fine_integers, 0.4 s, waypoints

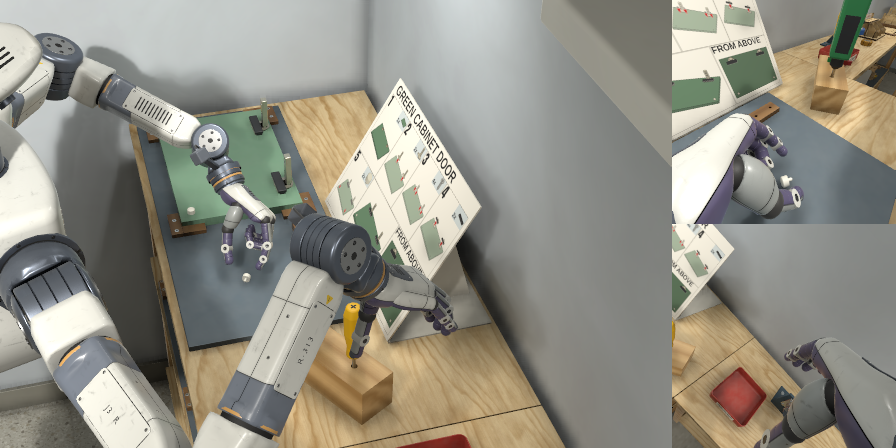R 435 -448 346, 0 0 -100, 100 0 0, 96, tips 15 -12 123, 21 106 124, 4 106 125, -13 107 122, -28 104 102. L 479 98 60, -45 -44 -78, -70 72 0, 26, tips 15 -19 124, 15 -75 126, 6 -44 74, -10 -40 66, -21 -39 60. Base. Camera -156 -1297 1328, 40 68 -61, 86 -51 0
43508,-44791,34567,22212,22216,-4,9600,1493,-1203,12306,2112,10565,12424,394,10633,12532,-1255,10668,12163,-2815,10436,10223,47897,9824,5963,9361,-23058,3305,2587,1502,-1875,12434,1513,-7528,12584,645,-4398,7402,-976,-3985,6604,-2135,-3888,5955,0,0,0

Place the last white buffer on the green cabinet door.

43491,-44839,34557,22214,22215,-5,9600,1492,-1200,12307,2113,10562,12425,393,10631,12533,-1256,10666,12164,-2816,10434,10224,47891,9710,5932,8997,-22131,3692,2604,1492,-1803,12435,1510,-7521,12581,643,-4417,7368,-983,-4012,6575,-2113,-3872,5951,-5,-11,0
